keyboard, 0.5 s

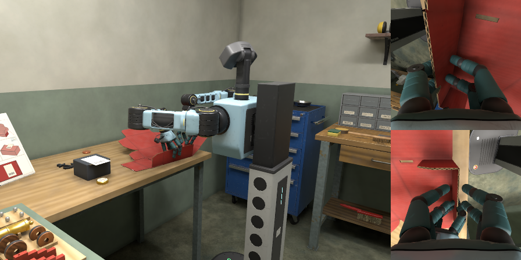R -38 414 1525, -4 99 -15, 73 -7 -68, 20, tips 19 -18 131, 19 18 131, -19 18 131, -19 -18 131. L -103 475 1476, 31 95 0, -78 26 58, 0, tips 18 -4 128, 19 -17 128, -19 -24 130, -19 -13 120. Base. Camera 508, 1 22 97, 100 -2 0

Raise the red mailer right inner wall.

R> f31 x14 thumb 0 7 0 index 0 -7 0 middle 0 -8 0 ring 0 8 0
